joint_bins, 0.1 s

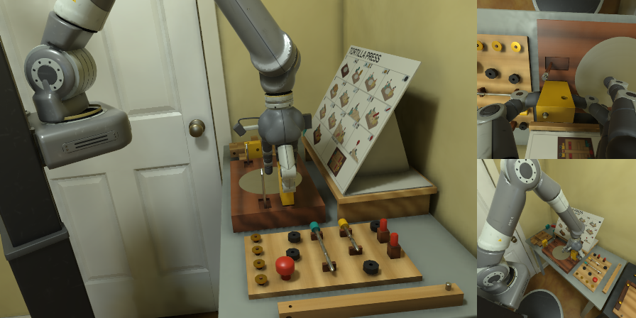R joints 39 33 -8 116 -2 36 -116, 397 -344 96, 0 -1 -100, 57 82 -1, 43, tips 0 -36 159, 30 95 176, 0 31 159, -30 95 176. Torso joints 861. Base. Camera -100 -926 461, 51 78 -36, 81 -58 -11

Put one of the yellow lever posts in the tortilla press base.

128 129 128 128 129 127 128 47 128 128 128 128 128 128 128 128 128 128 128 128 128 128 128 128
